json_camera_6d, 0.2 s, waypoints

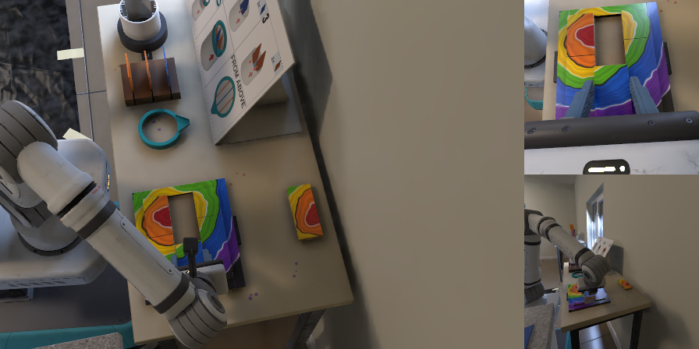R -133 157 1117, -16 -27 95, 98 -17 12, 48. Camera 1138, 4 -43 -90
{"arm": {"position": [-0.133, 0.157, 1.117], "rotation": [-0.132, -0.948, -0.289, 0.978, -0.172, 0.118], "gripper": 0.048}}

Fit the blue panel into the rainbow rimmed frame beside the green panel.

{"arm": {"position": [-0.134, 0.158, 1.122], "rotation": [-0.128, -0.947, -0.295, 0.978, -0.170, 0.123], "gripper": 0.038}}
